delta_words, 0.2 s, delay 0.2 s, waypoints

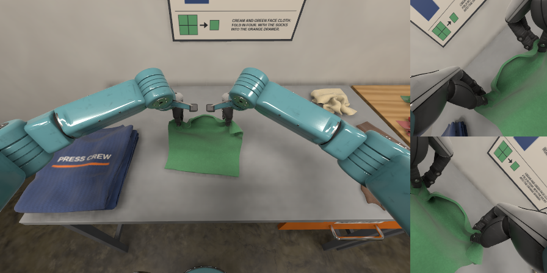R 76 417 440, 0 100 0, -6 0 100, 0, tips 14 36 125, 22 49 125, 4 47 126. L -90 416 439, 1 100 1, -5 1 -100, 0, tips 16 -37 126, 21 -51 126, 7 -53 126. Base. Head 0 49. Camera 1394, 0 75 66, 100 0 0

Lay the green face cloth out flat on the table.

R down 30 tipaway 0t506540479i496474485m502485491 L down 30 tipaway 0 close 1t505457476i497528485m498515491 B500500500
